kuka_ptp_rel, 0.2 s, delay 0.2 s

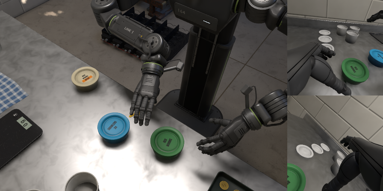R joints 81 10 -83 92 24 -61 71, 592 138 167, 39 24 -89, 82 36 45, 81, tips 13 -31 89, 18 110 90, 3 111 91, -11 111 88, -26 106 69. L joints 65 84 -76 111 100 -24 43, 516 291 126, 12 -73 -67, -99 -17 0, 81, tips 12 10 103, 18 -86 105, 4 -89 105, -11 -90 102, -23 -88 86. Torso joints 746. Camera 933 388 770, -50 -40 -77, -62 78 0

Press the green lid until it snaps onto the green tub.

END
